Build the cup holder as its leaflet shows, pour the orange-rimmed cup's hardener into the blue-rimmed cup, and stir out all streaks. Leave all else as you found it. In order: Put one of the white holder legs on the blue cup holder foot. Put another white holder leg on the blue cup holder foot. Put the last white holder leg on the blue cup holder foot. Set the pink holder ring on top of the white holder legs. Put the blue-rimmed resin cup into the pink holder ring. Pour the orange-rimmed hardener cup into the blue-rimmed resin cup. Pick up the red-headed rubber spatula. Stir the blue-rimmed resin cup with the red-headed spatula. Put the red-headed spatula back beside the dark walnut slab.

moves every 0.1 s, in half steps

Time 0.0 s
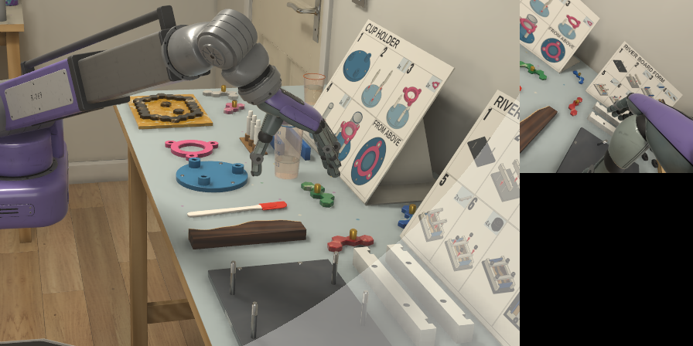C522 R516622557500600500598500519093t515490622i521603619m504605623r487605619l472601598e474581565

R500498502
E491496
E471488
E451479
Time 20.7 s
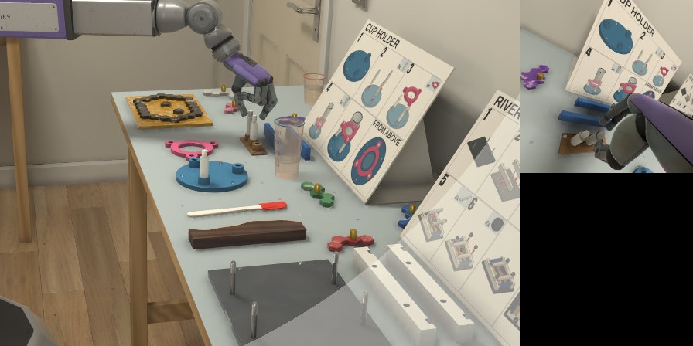C522 R503648700500600500597500474028t515526622i524568622m506569623r492532578l482532570e450598707

R499546498
R496534497
R497516499500500500500
hold
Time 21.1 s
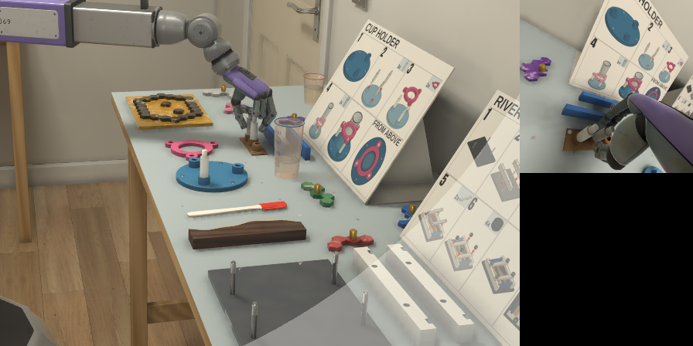C522 R503654700500600500597500474028t515526622i524568622m506569623r492532578l482532570e449604707

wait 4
R498498496
hold
hold
hold
Rt500501500i500501500m500499500
Rt500505500i500498500m500496500
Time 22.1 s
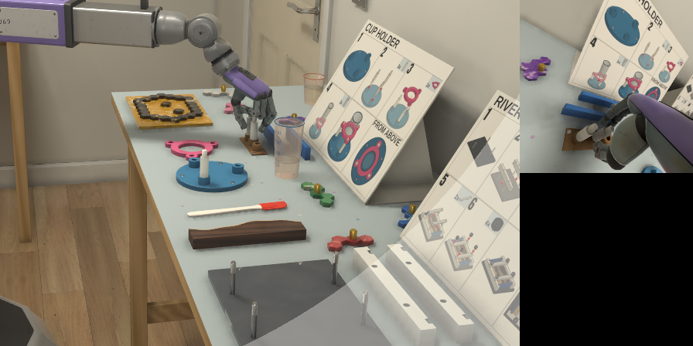C522 R503654700500600500597500474028t515526622i524568622m506569623r492532578l482532570e450604707

Rm500496500
Rt500504500m500496500
Rt500504500i500498500m500496500
Rt500504500m500496500
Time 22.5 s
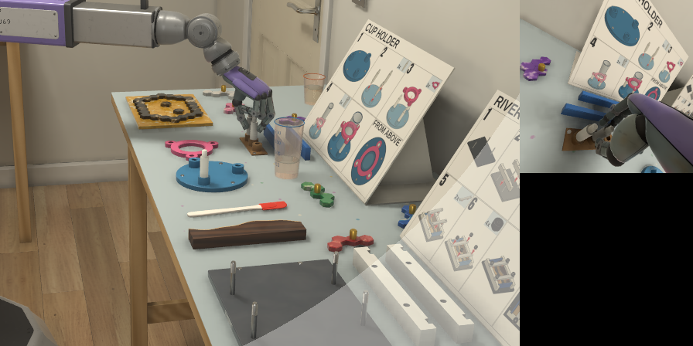C522 R503654700500600500597500474018t515532622i524566623m506563623r492532578l482532570e450604707

Rt500504500i500498500m500496500
Rt500504500i500498500m500496500
Rt500501500i500498500m500496500
Rt500498500i500498500m500501500
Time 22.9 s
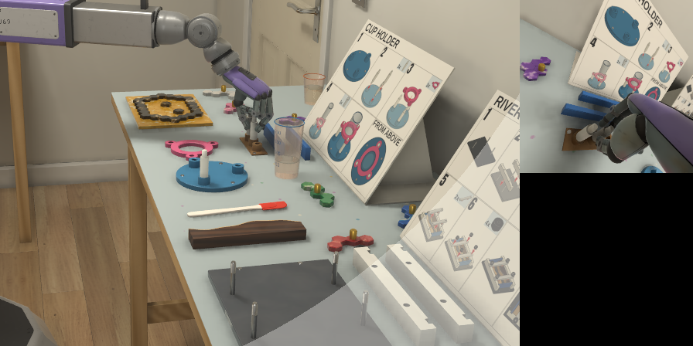C522 R503654700500600500597500474013t515535622i524564623m506560623r492532578l482532570e450604707

Ri500498500
Ri500498500
Ri500498500
Ri500498500
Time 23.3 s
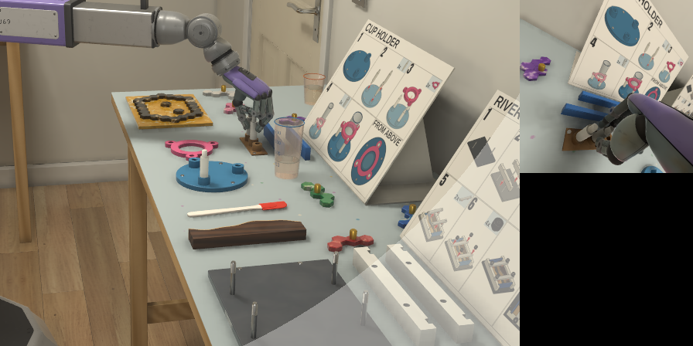C522 R503654700500600500597500474014t515533622i524561623m506561623r492532578l482532570e450604707

Ri500497500
Ri500496499
Rt501506499i499499500m500497499r500499499l501500500
Rt501511497i499497499m500494498r500499496l501500497
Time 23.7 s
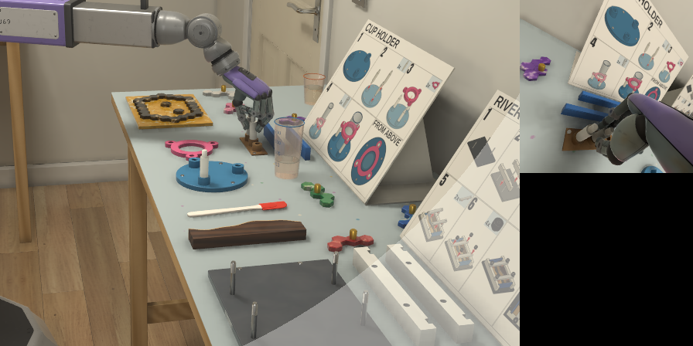C522 R503654700500600500597500474012t515533622i524559622m506561623r492532578l482532570e450604707

R497496499t501509497l502499496
R497482499t500506498m500497499r500499496l502499496
R497468499t500506498i499496499m500496499r500499496l501499496
R496456497r500499496l501499496
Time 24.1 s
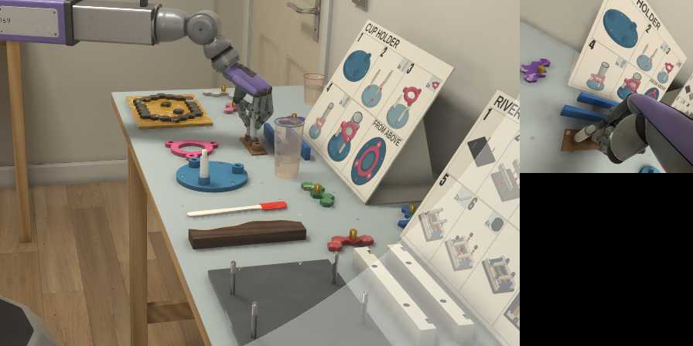C522 R502651700500600500597500474009t515535622i524559622m506560623r492530574l483531565e449602707

R494454492500502500500r500499496l501499496
R478464471500506500500r500499496l501500497
R459476449500510500500r500499496l501500498
R439488424500516500500m499496498r500499496l500501498
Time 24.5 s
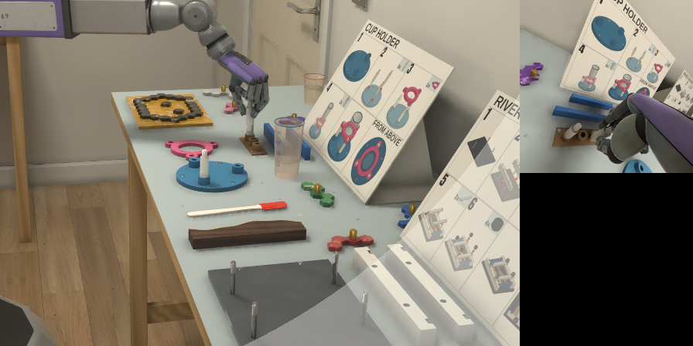C522 R499645695500600500596500471009t515535622i524559622m507559623r492529570l484530561e446596704

R428494407500518500500
R420498398500520500500r500500496l500501498
R420500398501520502500t500508497i499496499
R424502405499520503500t500509497i499495499m500496498r500500497
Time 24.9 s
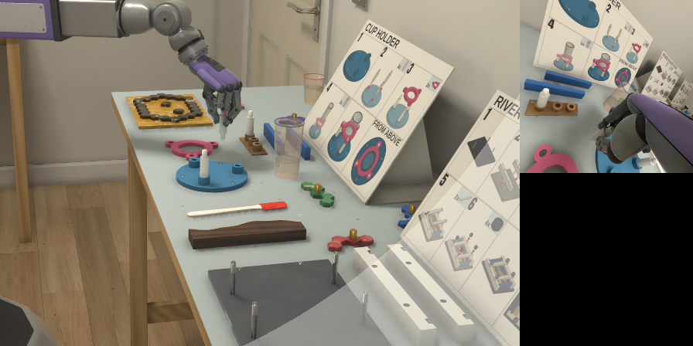C522 R484644676500600500591500459009t515535622i523559622m506559623r492529566l483531558e433596691

R430506412498518501500t501510497m500495498r500500497
R448508433498512501500l501500500
R464510454500508500500t501511496i499494498m500494497
R481506478m500494498
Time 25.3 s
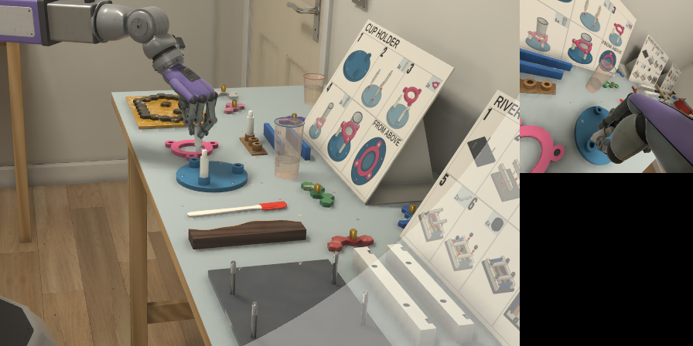C522 R474646662500600500587500451008t515535622i523558622m506559622r492529565l483531557e424597682

Rt501507498i500496499m500496499
hold
R500498500498502501500i499496499
hold
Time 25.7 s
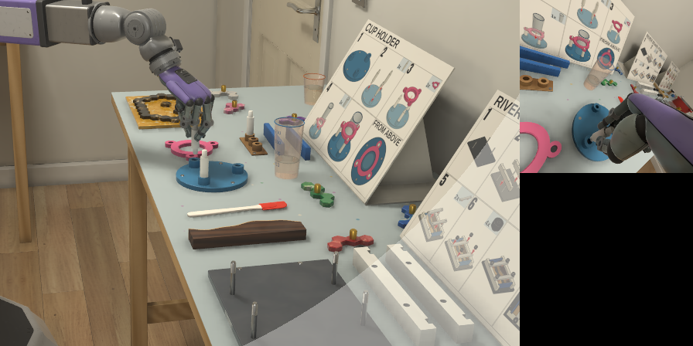C522 R473646661500600500586500450009t515535622i524558622m506559623r492529565l483531557e424597681

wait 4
R498500501
hold
hold
hold
R497506499
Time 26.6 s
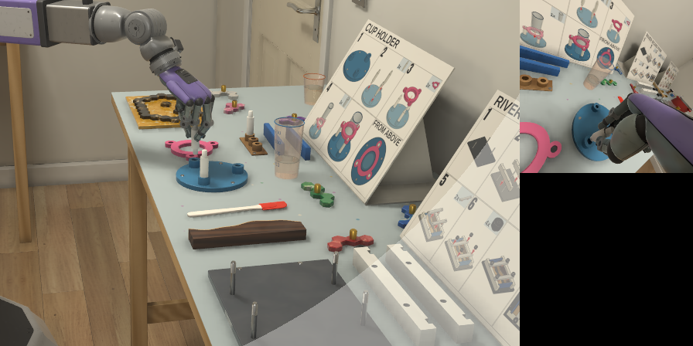C522 R473646661500600500586500449009t515535622i524558622m506559623r492529565l483531557e424597682

R496516497
R496522497
R499520498
R500520500
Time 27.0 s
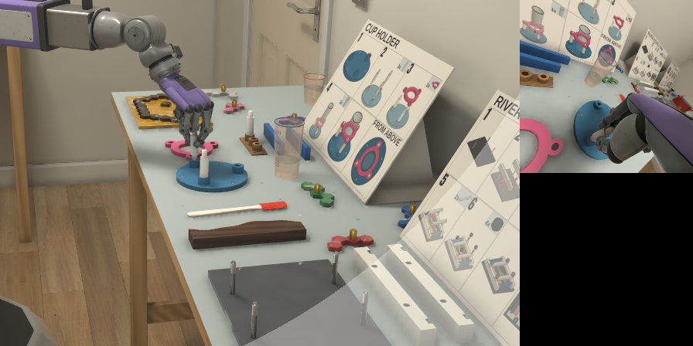C522 R473650660500600500586500449009t515535622i524558622m506559623r492529564l483531557e424601681

R498520501
R498512501
hold
Rt500508497m500495498
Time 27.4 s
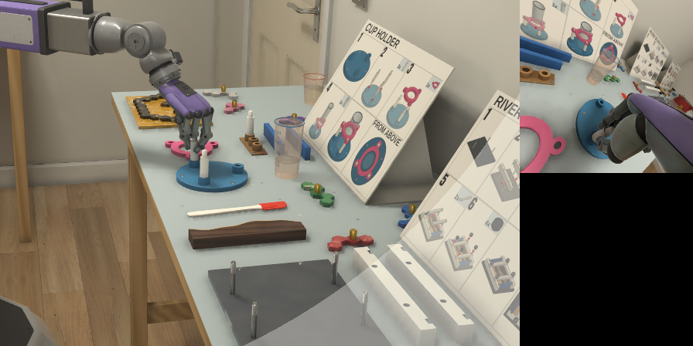C522 R473653661500600500586500449009t515535622i524558622m506559623r492529564l483531557e424603682

Rt500510497
Rt500511496i499495498m500494497
R499500498500498500500t500505498i500497499m500497498r500500499
Rt500499500i500500501m499500500r500500501
R500500500500498500500m500501500r499500500
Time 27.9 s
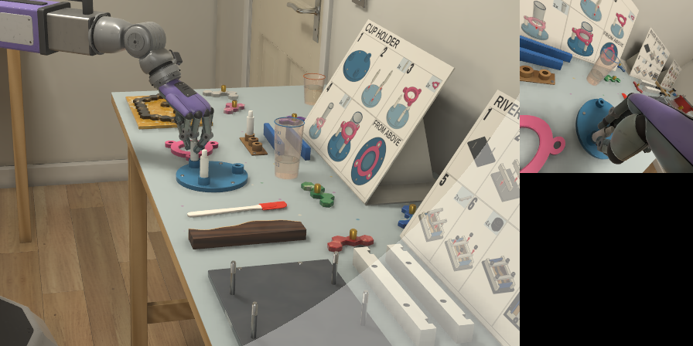C522 R473653661500600500587500450010t514534622i524559622m506559622r493529565l483531557e424603681

R500500500500496500500t500499500i500501500r500500499
R498488501t500499500i500501500m500501500r500500499
R497468499t500499500i500502500m500502500
R500450500t500495500i500505500m500506500r500500501l500500501
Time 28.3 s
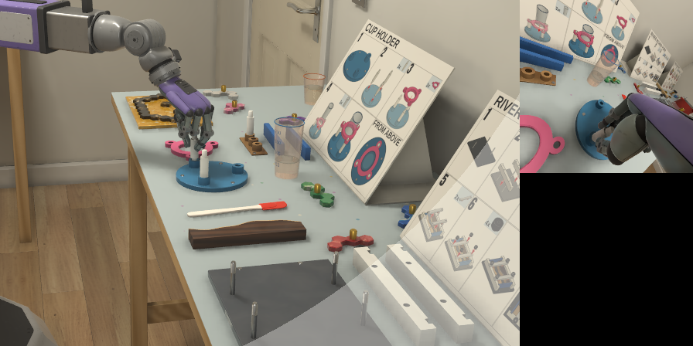C522 R473652661500600500587500451012t514533622i524560622m506560623r492529565l483531557e423601681

R503442505t500494500i500508500m500508500r500500504l500499505
R513448525t501495500r499502509l499500509
R529464550l499500506
R546478577500502500500r499502506
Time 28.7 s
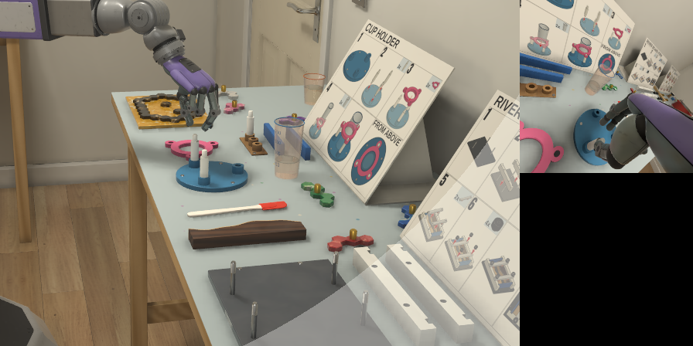C522 R475641665500600499587500451026t515527622i524568622m506568623r492530573l482531564e426593685

R561488601l500502504
R566494610r500501503l500502506
R566498610502500499500
R565502608l500501502
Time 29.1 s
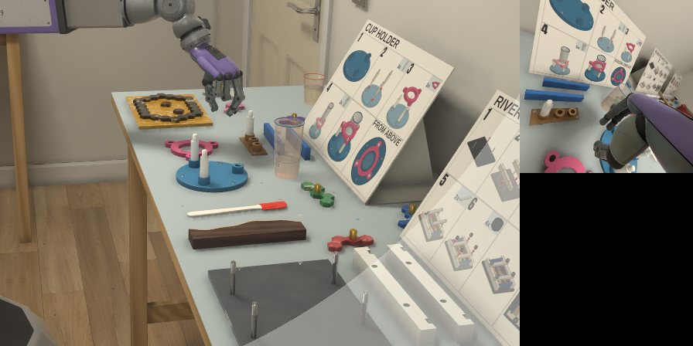C522 R488640686499600499587500450027t515527622i524568622m506569623r492531577l482532569e437592702

R564506606l500500502
R558514596l500500501
R545520576
R528530548
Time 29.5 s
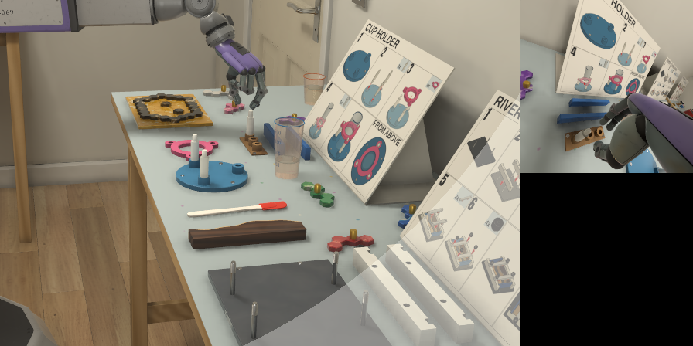C522 R498642703499600500587500450027t515527622i524568622m506569623r492532578l482532570e448594717

R511542521
R501550506
R497550499
R497536499
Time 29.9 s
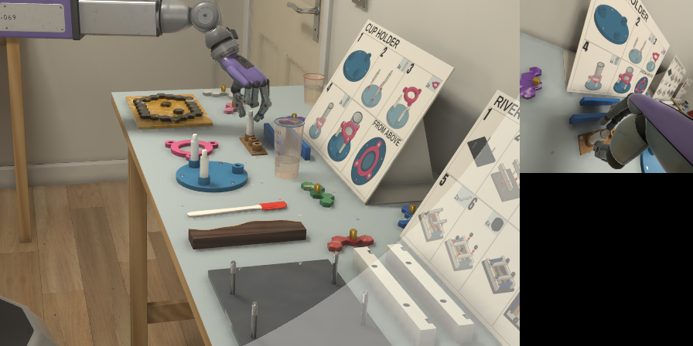C522 R501650708500600500587500451027t515527622i524568622m506569623r492532578l482532570e450602720

R496518497
hold
hold
R499498498500502500500
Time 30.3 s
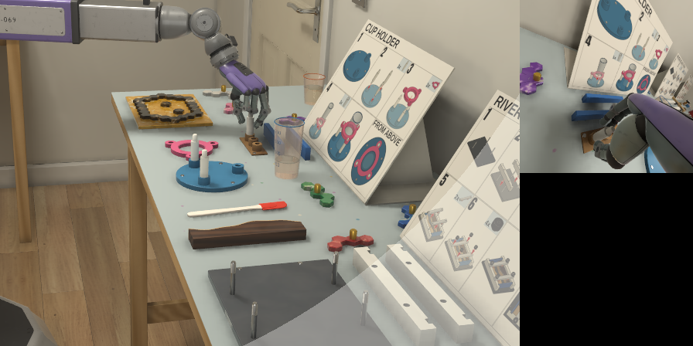C522 R501654708500600500587500451027t515527622i524568622m506569623r492532578l482532570e449604720

hold
hold
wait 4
R499496498
hold
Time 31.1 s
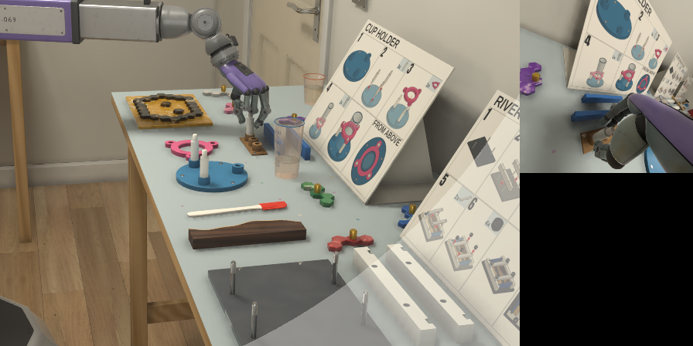C522 R501654708500600500587500450027t515527622i524568622m506569623r492532578l482532570e450604720

hold
R497498499
Rt500502500i500502500m500499500
Rt500505500i500498500m500495500
Ri500498500
Rt500505500m500495500
Rt500504500i500498500m500495500
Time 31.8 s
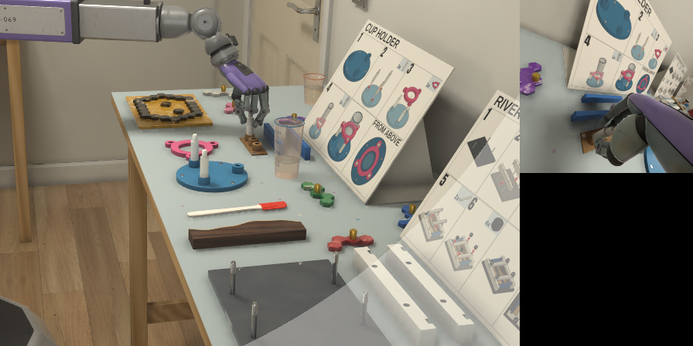C522 R501654708500600500587500450019t515532622i524567622m506564623r492532578l482532570e450604720

Rt500504500m500495500
Rt500504500i500498501m500495500
Rt500499500m501500500
Ri500496500m500501500
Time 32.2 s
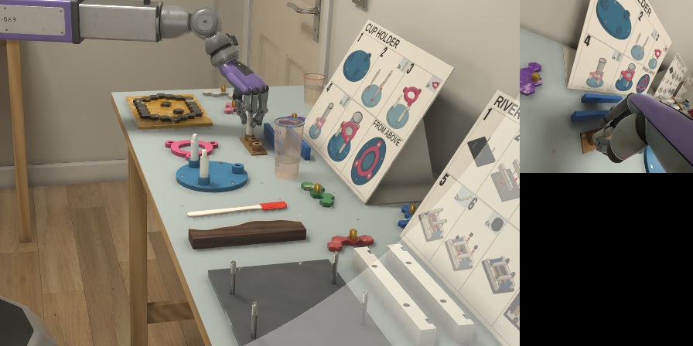C522 R501654708500600500587500450014t515534622i524565623m506560623r492532578l482532570e450603720

Ri500494499
Ri500494499
Rt500502499i500499500m500498499
Rt500507498i499499500m500495499r500499499l501500499
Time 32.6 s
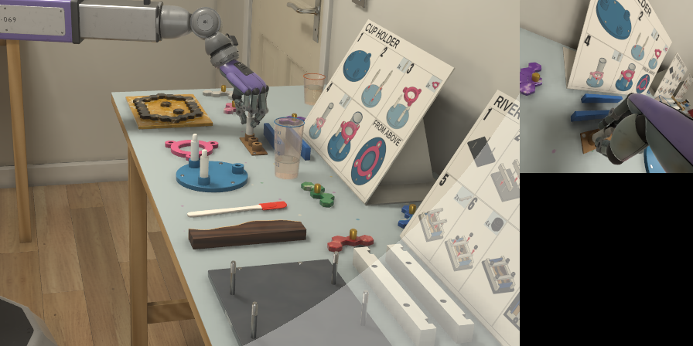C522 R501654708500600500587500450012t515533622i524559622m506561623r492532578l482532570e450604720

Rt501512496i499497499m500493497r500499496l501499496
R499496498t501512496i499495499m500493497l502499496
R497482499r500499496l502499496
R496466497r500499496l502500496
